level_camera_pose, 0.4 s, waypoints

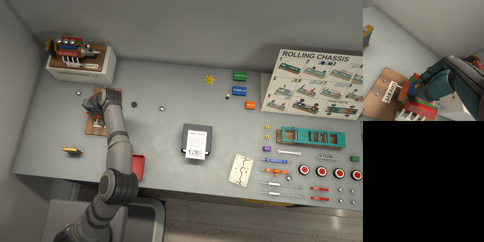R -345 1031 378, -3 100 -3, -93 -2 38, 8, tips 12 27 105, 17 47 106, 4 49 105. Base. Camera 1153, 0 95 31, 100 0 0
R414758345497600497407498538008t500500500i500500500m500500500 B500500500

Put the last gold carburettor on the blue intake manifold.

R412759346496600498407497536000t502513496i499490496m500497499
